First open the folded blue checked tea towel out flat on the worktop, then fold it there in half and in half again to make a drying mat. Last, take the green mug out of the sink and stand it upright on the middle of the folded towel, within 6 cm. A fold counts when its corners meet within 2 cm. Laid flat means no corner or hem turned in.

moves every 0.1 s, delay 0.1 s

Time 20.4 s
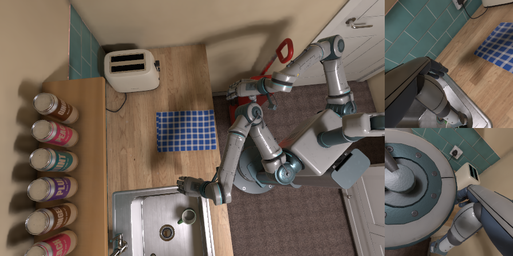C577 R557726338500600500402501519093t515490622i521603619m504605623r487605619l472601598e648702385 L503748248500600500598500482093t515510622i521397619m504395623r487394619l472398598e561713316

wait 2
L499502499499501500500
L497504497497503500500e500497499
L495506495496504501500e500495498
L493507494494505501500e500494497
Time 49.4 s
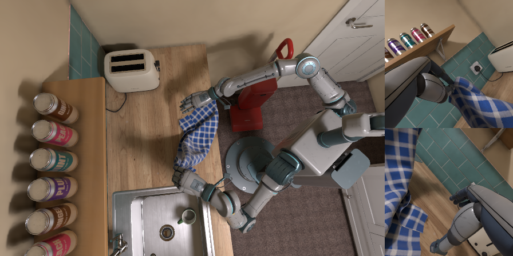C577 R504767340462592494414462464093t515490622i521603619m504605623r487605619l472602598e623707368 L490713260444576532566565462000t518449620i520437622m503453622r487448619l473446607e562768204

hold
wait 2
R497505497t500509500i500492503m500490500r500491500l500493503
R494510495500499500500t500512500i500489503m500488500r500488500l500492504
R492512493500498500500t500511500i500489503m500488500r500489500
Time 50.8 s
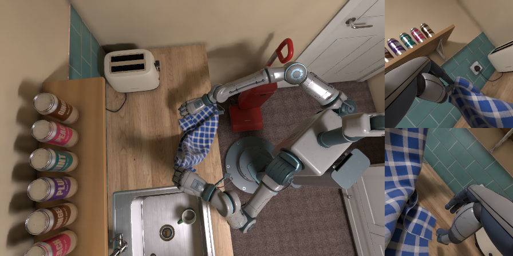C577 R497778333460591491418460459043t515515622i521573623m504574623r488574620l472585605e616721366 L490713260444576531566565462000t518449620i520437622m503453622r487448619l473446607e562768204

R495512496t500507500l500493502
R497512498t500500499i500497499l500490502
R498512499t501510497i500493499m500496499
R498511500t500503499i500498500m500499500
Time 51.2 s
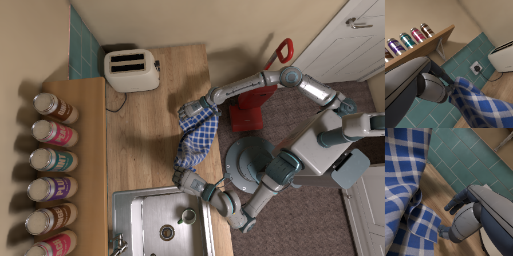C577 R495783332461591490418460458033t515522622i521570623m504570623r488571620l472577607e614727365 L490713260444576531566565462000t518449620i520437622m503453622r487448619l473446607e562768204

R499511500t501512498i500496500m500497499
R499510500t499499501i500504500m500502500
R499509500i500504500
R500508499
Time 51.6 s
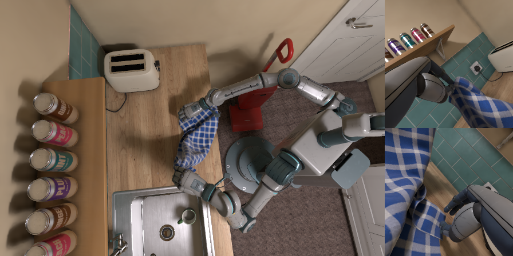C577 R494788332461591490418460458022t516530620i521566623m504568622r488570620l472572608e613731365 L490713260444576531566565462000t518449620i520437622m503453622r487448619l473446607e562768204

R500506500
hold
R500501500
hold
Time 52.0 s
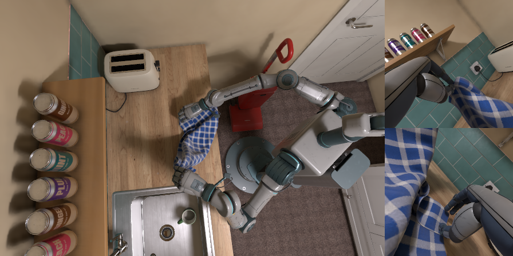C577 R494790332461591490418460458030t515526621i521570623m504570623r488570620l472572608e613733364 L490713260444576531566565462000t518449620i520437622m503453622r487448619l473446607e562768204

hold
hold
R500501500
hold
R500501500
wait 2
R500501500t500499501
hold
Rt501499501
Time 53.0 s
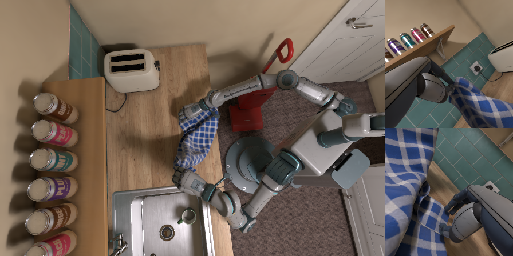C577 R494791332461591490418460458029t515526622i521570623m504570623r488570620l472572608e613733364 L490713260444576532566565462000t518449620i520437622m503453622r487448619l473446607e562768204

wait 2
R504502506501500499500t501498500
R509502512501501497500
R512501515501501495500t500496501
R512501514501501495500
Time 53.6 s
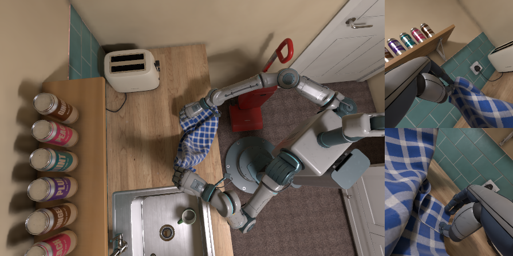C577 R496791334462592491417462458027t516528621i521570623m504570623r488570620l472572608e614731366 L490713260444576532566565462000t518449620i520437622m503453622r487448619l473446607e562768204

R512501514501501496500t499495501
R512501515502501495500
R511502514502501495500t499495501
R511502514501501495500t499495501
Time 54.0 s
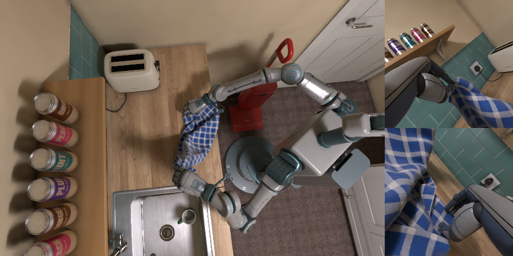C577 R502791340469595493414469459029t515526622i521570623m504570623r488570620l472572608e617726369 L490713260444576532566565462000t518449620i520437622m503453622r487448619l473446607e562768204

R511501514501501496500
R511502514501501496500t499495501
R512502514501501495500
R511502513501501495500t499495501
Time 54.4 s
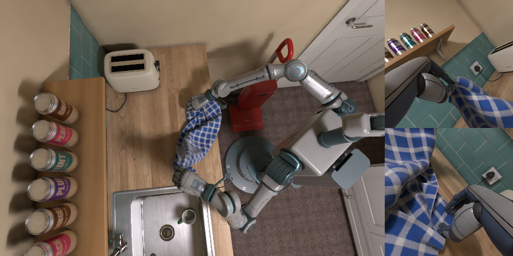C577 R506792346474597495412475460029t515526622i521570623m504570623r488570620l472572608e620722371 L490713260444576532566565462000t518449620i520437622m503453622r487448619l473446607e562768204

R507502508
Rt500494501
hold
hold
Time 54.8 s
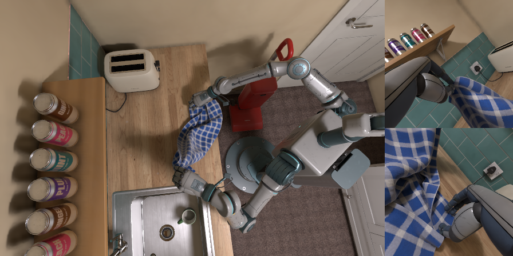C577 R510792350479598496410480461030t515525622i521570623m504570623r488570620l472572608e621720373 L490713260444576532566565462000t518449620i520437622m503453622r487448619l473446607e562768204

R499502500
hold
Rt500499500i500501500r500496500l500498500
Rt500506499i500499500m500499500l500496500
Rt500510498i500497500m500498500
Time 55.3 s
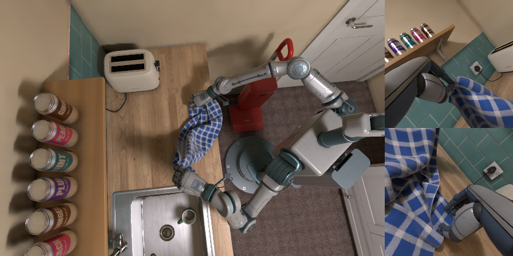C577 R510792350480598496410480461030t515525622i521570623m504570623r488570620l472572608e621720373 L490713260444576532566565462000t518449620i520437622m503453622r487448619l473446607e562768204

Rt500510498
Ri500497500m500498500r500498500l500498500
Rt500501500m500498500r500497500l500497500
Rt500498501r500497500
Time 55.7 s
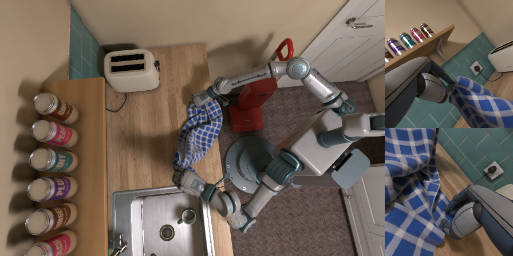C577 R510792350479598496410480461017t516535620i521567623m504568623r488565620l472567608e621720373 L490713260444576531566565462000t518449620i520437622m503453622r487448619l473446607e562768204

R500499500t500497501r500497500l500498500
Rt500491502i500504500m500503500r500506500l501507500
Rr500507500
R499500500501500497500
R498502500502500491500t499494500l500502500
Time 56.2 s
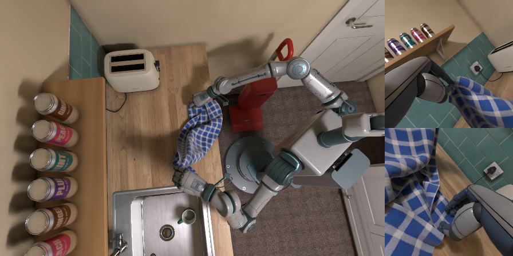C577 R510792350480598496410480461026t515529621i521570623m504569623r488569620l473572608e621720373 L490713260444576531566565462000t518449620i520437622m503453622r487448619l473446607e562768204

R497503499502500487500t499495500
R497503499502501486500
R498502500502501489500t500496501
hold
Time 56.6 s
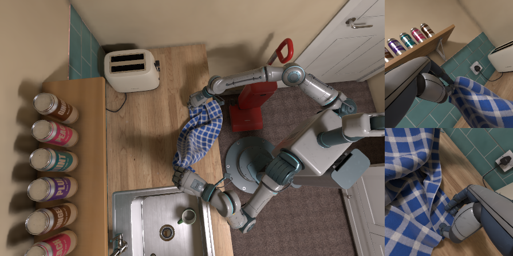C577 R510793350498600499408498461030t515525621i521570623m504570623r488570620l473572608e616722365 L490713260444576531566565462000t518449620i520437622m503453622r487448619l473446607e562768204

R500500500
Rt500498501
hold
Rt500499501
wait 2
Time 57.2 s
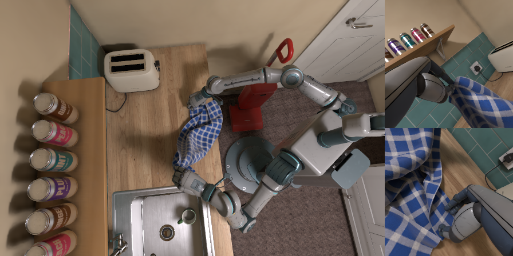C577 R510793350500600500408500461032t515524623i521570623m504570622r488570620l473572608e614723363 L490713260444576532566565462000t518449620i520437622m503453622r487448619l473446607e562768204

Rt501500500
hold
Rt500506499i500497500m500496500r500495500l500498500
hold
Rm500496500r500494500l500498500
Rt500505500i500497500m500496500r500494500l500497500
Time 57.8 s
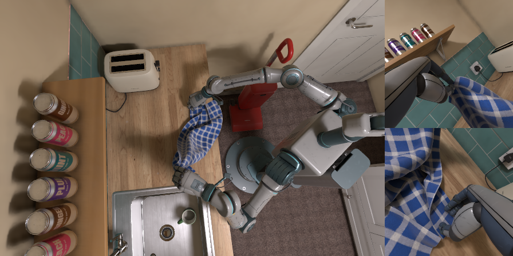C577 R510793350500600500408500461026t515527622i521568623m504567623r488567620l473571608e614723363 L490713260444576532566565462000t518449620i520437622m503453622r487448619l473446607e562768204

Ri500497500m500496500r500494500l500497500
Rt500504500i500497500m500496500r500494500
Rt500505500i500497500m500496500r500494500l500497500
Rt500505500i500497500m500496500r500494500l500496500
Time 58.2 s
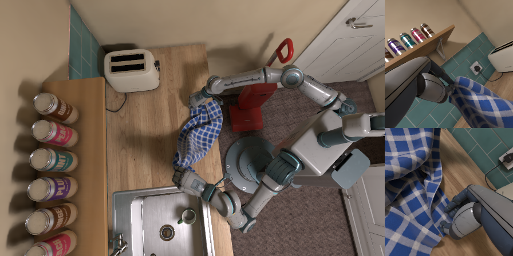C577 R510793350500600500408500461017t515531622i521565623m504563623r488559620l472568608e614723363 L490713260444576532566565462000t518449620i520437622m503453622r487448619l473446607e562768204

Rt500505500i500497500m500495500r500494500l500494500
Rt500504500i500496499m500495500r500494500l500493500
Rt500505500i500496499m500495500r500494500l500493500
Rt500505500m500495500r500495500l500493499
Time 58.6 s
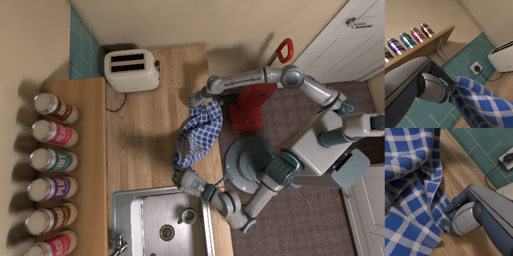C577 R510793350500600500408500461008t515536622i521561622m504557623r488552620l472561608e614723363 L490713260444576532566565462000t518449620i520437622m503453622r487448619l473446607e562768204

Rt500505500i500499500m500495500l500494499
Rt500506499m500495499
Rt500507499m500494499
Rt500507499i500497499m500493499
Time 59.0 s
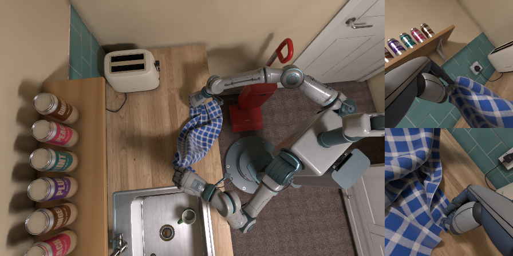C577 R510793350500600500408500461003t515539623i521560622m504554624r488548620l472554607e614723363 L490713260444576532566565462000t518449620i520437622m503453622r487448619l473446607e562768204

Rt500505499i500496499
Rt500502499m500498499l500496499
Ri500501500
hold
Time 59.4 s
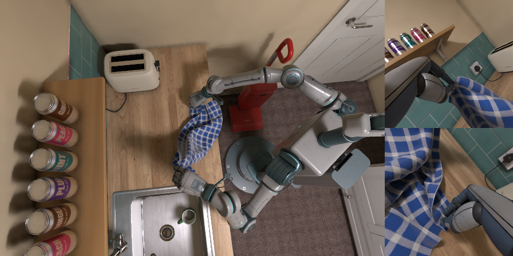C577 R510793350500600500408500461000t516540623i521557622m503552624r488548620l472552606e614722363 L490713260444576532566565462000t518449620i520437622m503453622r487448619l473446607e562768204

hold
Ri500502501
Rt500512495i500501500m501495498r500504500l501504501
Rt502524488i499494498m501491496
Rt504534480i499487495m501488494
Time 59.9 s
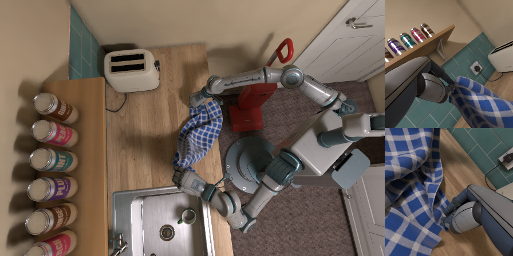C577 R510793350500600500408500461001t516540623i521560622m503553624r488548620l472551606e614723363 L490713260444576532566565462000t518449620i520437622m503453622r487448619l473446607e562768204

Rt504530482
hold
hold
hold
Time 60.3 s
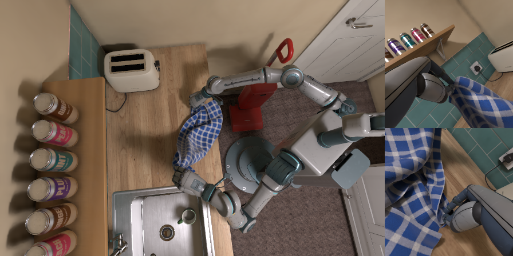C577 R510793350500600500408500461000t517547620i521561622m502550623r488551620l473554607e614723363 L490713260444576532566565462000t518449620i520437622m503453622r487448619l473446607e562768204

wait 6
R500499500
R500497500
R500493500
R500488500
R500479501
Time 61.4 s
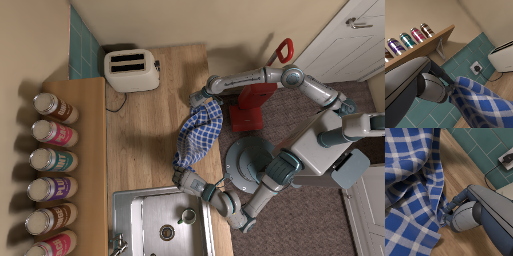C577 R510792350500600500408500461000t517547620i521561622m502549622r488551620l473554607e614722363 L490713260444576531566565462000t518449620i520437622m503453622r487448619l473446607e562768204

R501471503499500502500
R502464506498501505500
R503460509497501506500
R503458511497501507500
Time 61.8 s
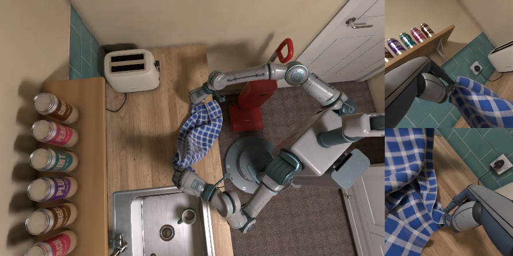C577 R510780351497600499408496461000t517548620i521561622m502549622r488551620l473554607e617715365 L490713260444576532566565462000t518449620i520437622m503453622r487448619l473446607e562768204

R503461510497501507500
R501475506498500504500
R500491502
Re500503503
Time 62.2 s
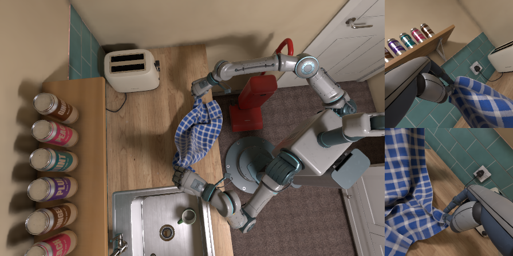C577 R511764355487599495408487463000t517548620i521561622m502549622r488551620l473554607e623709369 L490713260444576532566565462000t518449620i520437622m503453622r487448619l473446607e562768204

hold
hold
hold
hold
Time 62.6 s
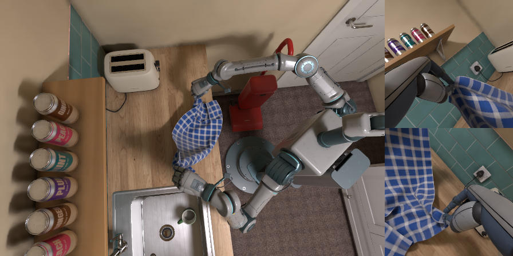C577 R511764355488599495408487463000t517548620i521561622m502549622r488551620l473554607e623709370 L490713260444576531566565462000t518449620i520437622m503453622r487448619l473446607e562768204

hold
hold
hold
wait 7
R501496501499500501500 L502498498500501500500
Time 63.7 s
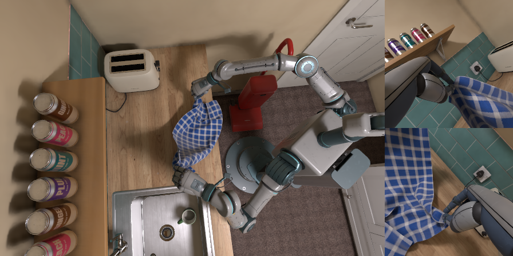C577 R511764355488599495408487463000t517548620i521561622m502549622r488551620l473554607e623710370 L490713260444576531566565462000t518449620i520437622m503453622r487448619l473446607e562768204

R502478504498501504500 L511486489500506500500
R505458508498501507500 L521473479500511500500e498486494
R508448510497501508500 L528468475500514499500
R510447510497502509500 L531469476499515499500
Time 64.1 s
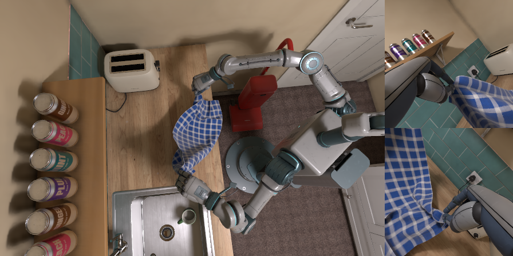C577 R511755357482598493409481464000t517548620i521561622m502549622r488551620l473554607e627706372 L494708256447577536563564457000t518449620i520437622m503453622r487448619l473446607e562765203

R511448512497502509500 L532471478499515500500
R513450512496501509500 L531474480500514500500
R515451513496501509500 L533476480500514499500
R517452512496501508500 L535478481499514499500e490481501
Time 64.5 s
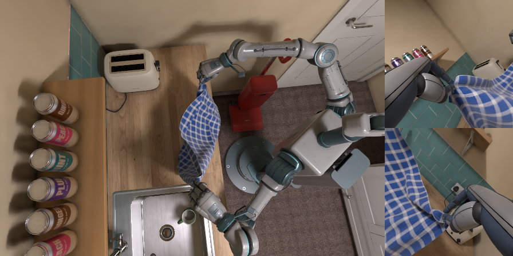C577 R516729362467594488412465468000t517548620i521561622m502549622r488551620l473554607e637699376 L510694245457577547551564442000t518449620i520437622m503453622r487448619l473446607e559758201

R519451513497502508500 L537480482499515499500
R521453514497502509500t503525484 L537483484499515499500
R523455514496501509500 L537486486500514499500
R525455515496501509500 L540487487500514499500
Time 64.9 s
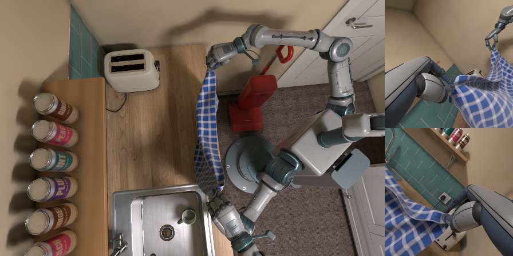C577 R524708368455588485417452472000t517548620i521561622m502549622r488551620l473554607e649694379 L526686238469578554538563432000t518449620i520437622m503453622r487448619l473446607e556750201

R527456516497501509500 L542489489499514499500
R528457516497501508500 L542491490499513499500
R529458515497501506500e523499506 L543494491499511499500
R528461515498501504500 L541496493500507499500
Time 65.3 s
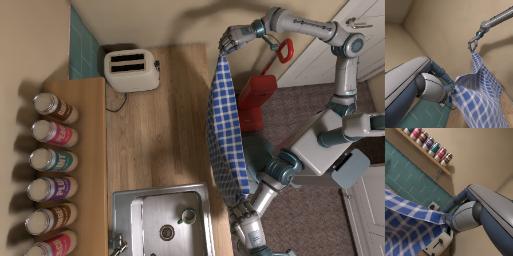C577 R536689374444581482423441476000t517548620i521561622m502549622r488551620l473554607e661692383 L545682233480579559524562425000t517449620i520437622m503453622r487448619l473446607e556744200

R518476510 L525498497500504500500
L508500500
hold
L498501500500500499500
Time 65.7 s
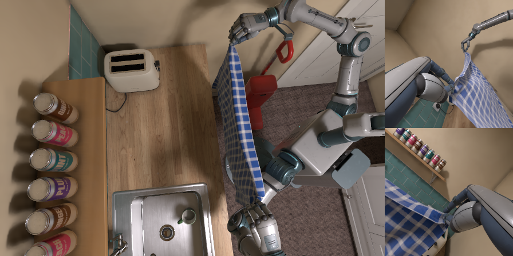C577 R542680377441579482424439477000t517548620i521561622m502549622r488551620l473554607e666692383 L554681231483578560520562424000t517449620i520437622m503453622r487448619l473446607e552741203

hold
hold
R501500501 L502499501
R501500501
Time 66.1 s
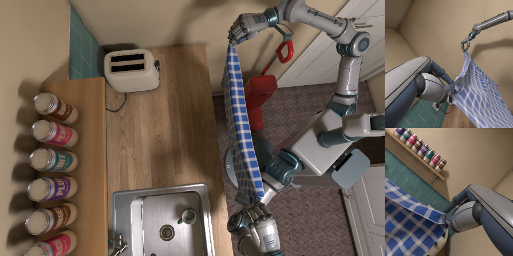C577 R542681377442579482424439477000t517548620i521561622m502549622r488551620l473554607e666692383 L554681231484579560521562424000t517449620i520437622m503453622r487448619l473446607e552741202

hold
hold
hold
hold
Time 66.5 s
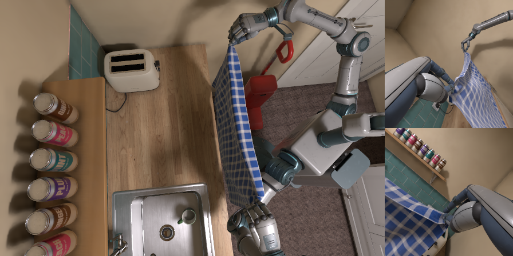C577 R542681378442579482424439477000t517548620i521561622m502549622r488551620l473554607e666692383 L554681231484579560521562424000t517449620i520437622m503453622r487448619l473446607e552741203

hold
hold
hold
hold
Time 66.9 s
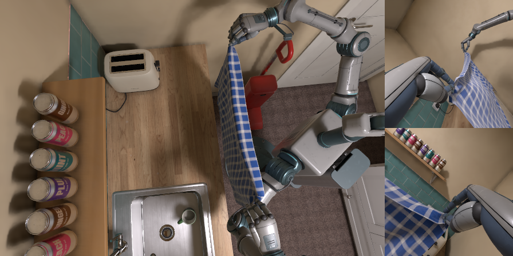C577 R542681378442579482424439477000t517548620i521561622m502549622r488551620l473554607e666692383 L554681231484579560521562424000t517449620i520437622m503453622r487448619l473446607e552741203

hold
hold
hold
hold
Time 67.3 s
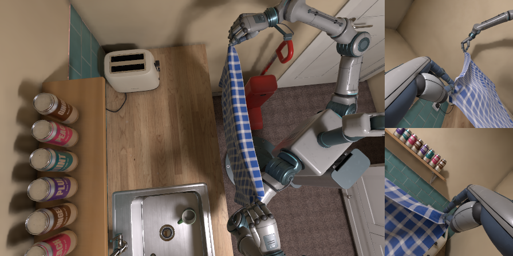C577 R542681378442579482424439477000t517548620i521561622m502549622r488551620l473554607e666692383 L554681231484579560521562424000t517449620i520437622m503453622r487448619l473446607e552741203

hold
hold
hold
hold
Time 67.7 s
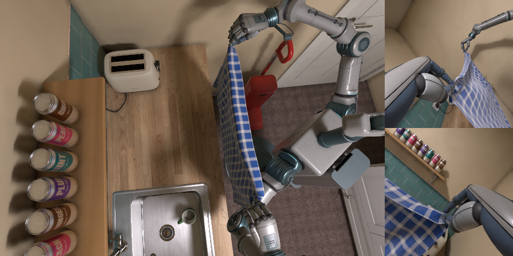C577 R542681378442579482424439477000t517548620i521561622m502549622r488551620l473554607e666692383 L554681231484579560521562424000t517449620i520437622m503453622r487448619l473446607e552741203

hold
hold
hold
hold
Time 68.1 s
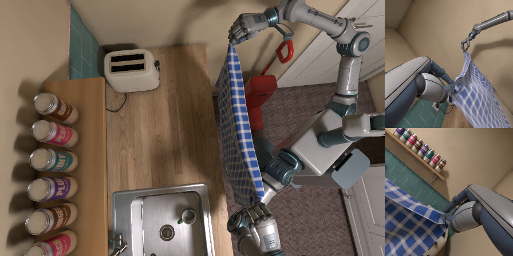C577 R542681378442579482424439477000t517548620i521561622m502549622r488551620l473554607e666692383 L554681231484579560521562424000t517449620i520437622m503453622r487448619l473446607e552741203

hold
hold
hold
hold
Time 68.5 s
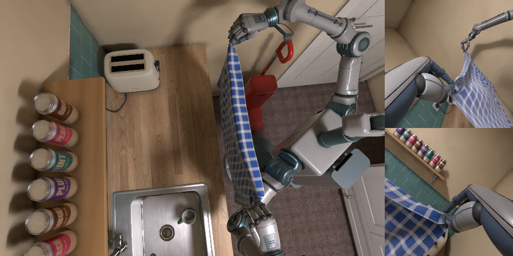C577 R542681378442579482424439477000t517548620i521561622m502549622r488551620l473554607e666692383 L554681231484579560521562424000t517449620i520437622m503453622r487448619l473446607e552741203

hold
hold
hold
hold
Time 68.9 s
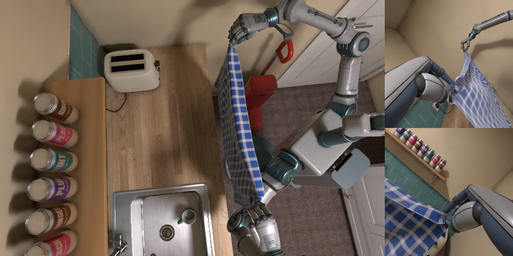C577 R542681378442579482424439477000t517548620i521561622m502549622r488551620l473554607e666692383 L554681231484579560521562424000t517449620i520437622m503453622r487448619l473446607e552741203

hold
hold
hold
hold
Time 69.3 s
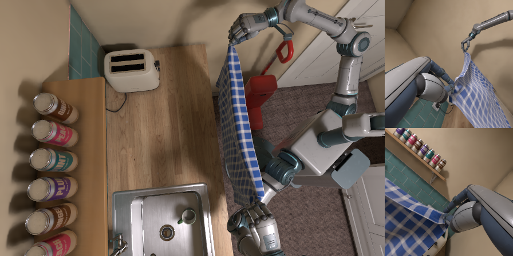C577 R542681378442579482424439477000t517548620i521561622m502549622r488551620l473554607e666692383 L554681231484579560521562424000t517449620i520437622m503453622r487448619l473446607e552741203

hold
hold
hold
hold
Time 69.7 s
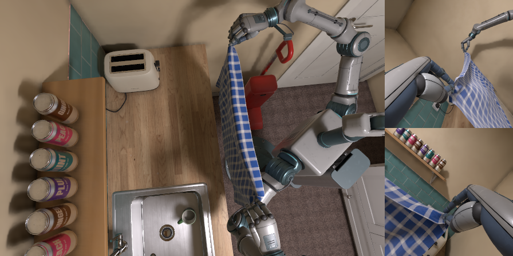C577 R542681378442579482424439477000t517548620i521561622m502549622r488551620l473554607e666692383 L554681231484579560521562424000t517449620i520437622m503453622r487448619l473446607e552741203

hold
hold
R500503500 L500503500499500500500
R499522500501502499500 L497518502493500498500
R498542500501504498500 L493534503486500496500
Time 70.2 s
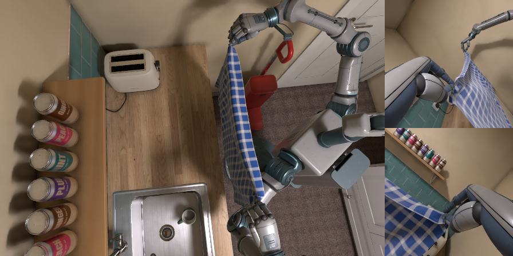C577 R542681378442579482424439477000t517548620i521561622m502549622r488551620l473554607e666692384 L554681231484579559521561424000t517449620i520437622m503453622r487448619l473446607e553741202

R496550499501505498500 L489540502483500495500
R494551499502506498500 L485540502482500495500
R491550498502506498500 L480541502482500495500
R488548498502505497500 L476541501483500495500
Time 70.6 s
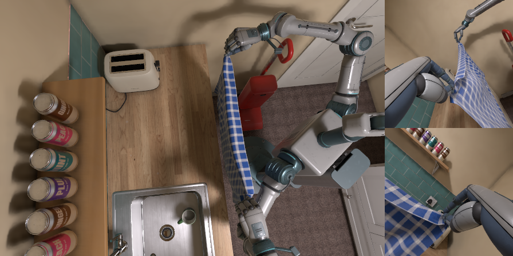C577 R541701378443581488421441481000t517548620i521561622m502549622r488551620l473554607e671693385 L550698232489592539524540412000t517449619i520437622m503453622r487448619l473446607e565749195

R485548498501505497500 L472541500486500496500e524507492
R482547498501506498500 L469541499489500498500e517510496
R481545497502506498500 L466540498494500499500e508516501
R480541497502505498500 L465539498e501520505
